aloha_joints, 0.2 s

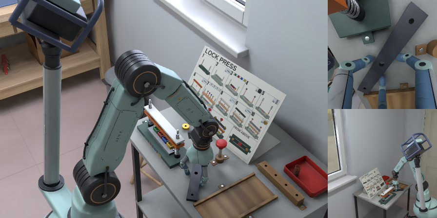R joints 10 8 128 6 35 32, 330 -51 816, -3 4 -100, 68 -73 -5, 64, tips 0 -33 149, 37 22 146, -38 22 146. Torso joints 149. Base. Camera -353 -783 1990, 45 61 -65, 81 -59 0
[0.168, 0.141, 2.227, 0.110, 0.617, 0.567, 0.45, 0.000, -0.033, 0.149, 0.037, 0.022, 0.146, -0.038, 0.022, 0.146, 0.149, 0.000, 0.000, 0.000]

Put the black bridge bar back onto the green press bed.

[0.170, 0.143, 2.227, 0.115, 0.615, 0.561, 0.31, 0.000, -0.016, 0.146, 0.038, 0.022, 0.146, -0.037, 0.022, 0.147, 0.149, 0.000, 0.000, 0.000]
